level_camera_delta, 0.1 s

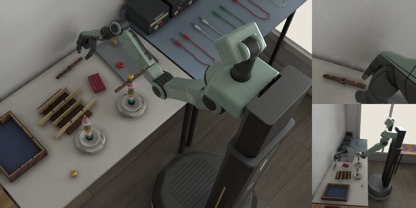R -318 1665 1293, -36 85 -39, -72 1 69, 20, tips 19 29 148, 20 84 150, 8 53 90, -13 48 79. Base. Camera 1726, 2 85 52, 100 -2 0

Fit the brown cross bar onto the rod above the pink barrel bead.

R467504478500499501501t500500500i500500500m500500500r500500500 B500500500
